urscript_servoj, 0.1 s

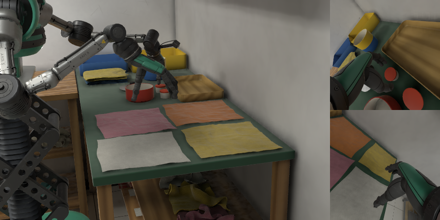R joints -1 46 16 124 45 -82 15, 441 -362 170, 0 0 -100, 100 0 0, 96, tips 15 -12 123, 21 106 124, 4 106 125, -13 107 122, -28 104 102. L joints 57 29 -59 75 21 -101 105, 581 254 60, 0 -1 -100, -32 -95 1, 65, tips 15 -7 124, 24 -87 125, 6 -87 125, -10 -41 66, -22 -39 60. Torso joints 283. Base. Camera 227 -1599 533, 19 93 -31, 98 -21 -4
servoj([-0.0109, 0.8115, 0.2729, 2.1612, 0.7809, -1.4328, 0.2549]) # right
rq_move(0) # right
set_thumb([0.015, -0.012, 0.123]) # right
set_index([0.021, 0.106, 0.124]) # right
set_middle([0.004, 0.106, 0.125]) # right
set_ring([-0.013, 0.107, 0.122]) # right
set_little([-0.028, 0.104, 0.102]) # right
servoj([0.9990, 0.5021, -1.0385, 1.3034, 0.3700, -1.7572, 1.8289]) # left
rq_move(83) # left
set_thumb([0.015, -0.007, 0.124]) # left
set_index([0.024, -0.087, 0.125]) # left
set_middle([0.006, -0.087, 0.125]) # left
set_ring([-0.010, -0.041, 0.066]) # left
set_little([-0.022, -0.039, 0.060]) # left
set_torso([0.283])
set_base([0.000, 0.000, 0.0000])

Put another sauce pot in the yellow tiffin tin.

servoj([0.9769, 0.4904, -1.0470, 1.2709, 0.3478, -1.7141, 1.8437]) # left
rq_move(82) # left
set_index([0.024, -0.086, 0.125]) # left
set_little([-0.021, -0.039, 0.060]) # left
set_base([0.000, 0.000, 0.0001])
